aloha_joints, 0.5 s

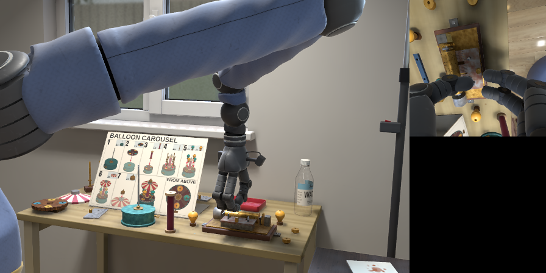R joints 120 47 -129 109 -67 10 -25, 747 -341 79, 7 0 -100, -99 11 -7, 14, tips 0 -19 159, 15 17 161, -15 18 160. Torso joints 453. Camera -418 -803 446, 89 43 -14, 43 -90 2
[2.102, 0.820, -2.247, 1.910, -1.163, 0.177, -0.439, 0.09, 0.000, -0.019, 0.159, 0.015, 0.017, 0.161, -0.015, 0.018, 0.160, 0.453]

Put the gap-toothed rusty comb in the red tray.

[2.018, 0.837, -2.196, 1.902, -1.171, 0.120, -0.449, 0.09, 0.000, -0.019, 0.159, 0.015, 0.017, 0.160, -0.015, 0.017, 0.160, 0.455]
